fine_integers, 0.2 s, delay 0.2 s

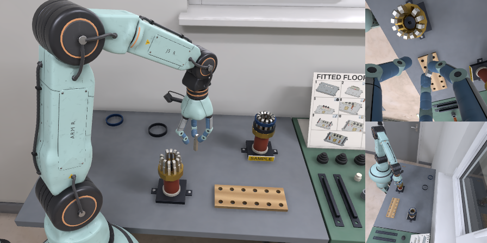R 274 -285 1115, 0 1 -100, 64 -77 -1, 25, tips 0 -34 146, 12 5 149, -13 7 150. Base. Camera -472 -295 1755, 78 5 -62, 6 -100 -1
27381,-28511,111486,-29446,-10608,-19,2527,0,-3420,14633,1201,503,14900,-1302,680,14998,0,0,0

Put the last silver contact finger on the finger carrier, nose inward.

27496,-19594,115307,-27967,-13772,-73,1072,0,-3435,14636,342,390,14573,-449,616,14697,-6,-8,0
